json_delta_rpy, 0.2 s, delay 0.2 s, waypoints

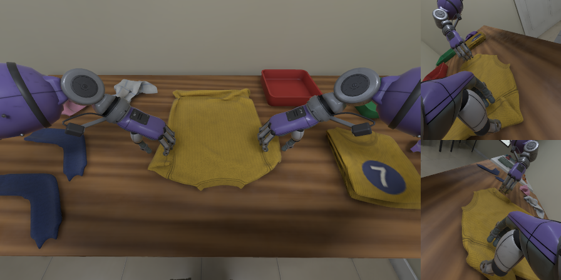R 466 -191 48, 0 0 -100, 8 100 0, 38, tips 15 20 124, 21 73 126, 4 73 126, -13 74 122. L 455 155 47, 0 0 -100, 3 100 0, 34, tips 15 -22 124, 21 -71 125, 4 -71 125, -13 -72 121. Base. Head 0 52. Camera 185 0 437, 62 0 -78, 0 -100 0

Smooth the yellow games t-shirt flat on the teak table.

{"right": {"position": {"x": -2.4, "y": 1.0, "z": -6.6}, "rotation": {"roll": 0.1, "pitch": 0.1, "yaw": -0.6}, "grip": 0.40, "thumb": {"thumb_x": 0.3, "thumb_y": -0.6, "thumb_z": 0.0}}, "left": {"position": {"x": -3.5, "y": -0.8, "z": -6.6}, "rotation": {"roll": -0.1, "pitch": 0.0, "yaw": 0.4}, "thumb": {"thumb_x": 0.1, "thumb_y": 0.2, "thumb_z": 0.0}, "middle": {"middle_x": 0.0, "middle_y": -0.4, "middle_z": -0.2}}, "base": {"forward": 0.2, "left": 0.1, "turn_left": 0.0}, "head": {"pan": -0.1, "tilt": 0.0}}
